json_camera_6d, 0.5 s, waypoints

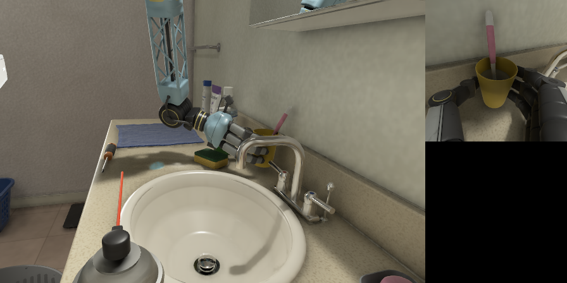R 143 11 780, 92 38 -10, -21 28 -94, 61, tips 0 -45 176, 30 41 178, 0 40 178, -30 37 178. Camera 323, 4 -95 -30
{"arm": {"position": [0.143, 0.011, 0.780], "rotation": [0.327, -0.884, -0.334, -0.211, 0.277, -0.938], "gripper": 0.061, "thumb": [0.000, -0.045, 0.176], "index": [0.030, 0.041, 0.178], "middle": [0.000, 0.040, 0.178], "ring": [-0.030, 0.037, 0.178]}}

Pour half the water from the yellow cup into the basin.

{"arm": {"position": [0.078, -0.011, 0.719], "rotation": [0.345, -0.883, -0.317, -0.156, 0.279, -0.948], "gripper": 0.047, "thumb": [0.000, -0.033, 0.174], "index": [0.030, 0.036, 0.178], "middle": [0.000, 0.033, 0.177], "ring": [-0.030, 0.031, 0.177]}}
